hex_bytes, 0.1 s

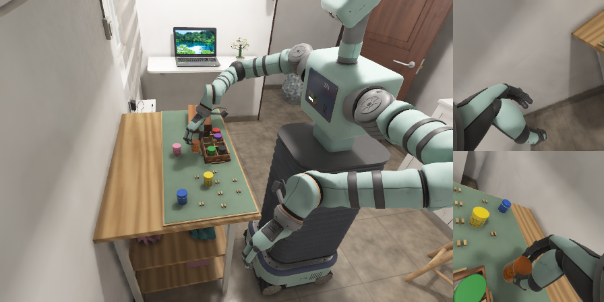R -95 590 837, -1 100 0, -73 -1 -68, 31, tips 13 17 104, 21 60 105, 5 60 106. L 110 549 322, 0 100 1, 79 0 61, 50, tips 12 -8 104, 20 -70 105, 5 -70 105. Base. Camera 695, 4 60 80, 100 -6 0

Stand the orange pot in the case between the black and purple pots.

81472A7AF7FB7FF8CACD98008008008008008008008008008008008008008008005E9800800800800800800800800800800800800
